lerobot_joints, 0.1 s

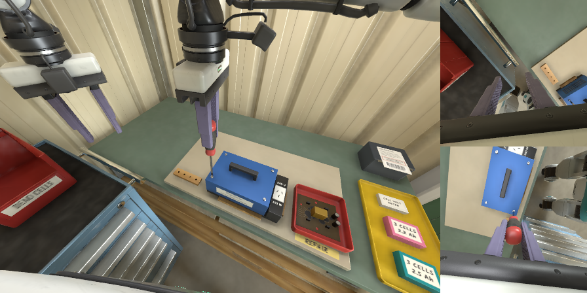R joints 121 -1 -96 77 -58 91 -4, 405 70 268, 0 0 -100, -99 17 0, 29. L joints 119 67 -94 106 -73 108 83, 400 350 256, 0 0 -100, 68 -74 0, 53. Torso joints 376. Base. Head 8 45. Camera 151 11 497, 70 10 -71, 14 -99 0
{"right_j1.pos": 121.4, "right_j2.pos": -0.9, "right_j3.pos": -96.2, "right_j4.pos": 76.6, "right_j5.pos": -58.2, "right_j6.pos": 91.2, "right_j7.pos": -4.3, "right_grip.pos": 22, "left_j1.pos": 118.7, "left_j2.pos": 67.3, "left_j3.pos": -94.3, "left_j4.pos": 105.6, "left_j5.pos": -73.0, "left_j6.pos": 108.1, "left_j7.pos": 83.1, "left_grip.pos": 42, "t1.pos": 376.1, "forward.pos": 0.0, "left.pos": 0.0, "turn_left.pos": 0.0, "pan.pos": 7.9, "tilt.pos": 45.1}

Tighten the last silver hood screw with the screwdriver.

{"right_j1.pos": 119.0, "right_j2.pos": -0.6, "right_j3.pos": -93.2, "right_j4.pos": 76.6, "right_j5.pos": -61.1, "right_j6.pos": 93.3, "right_j7.pos": -31.6, "right_grip.pos": 0, "left_j1.pos": 118.8, "left_j2.pos": 67.3, "left_j3.pos": -94.3, "left_j4.pos": 105.5, "left_j5.pos": -73.0, "left_j6.pos": 108.1, "left_j7.pos": 83.0, "left_grip.pos": 42, "t1.pos": 375.7, "forward.pos": 0.0, "left.pos": 0.0, "turn_left.pos": 0.0, "pan.pos": 7.9, "tilt.pos": 45.1}
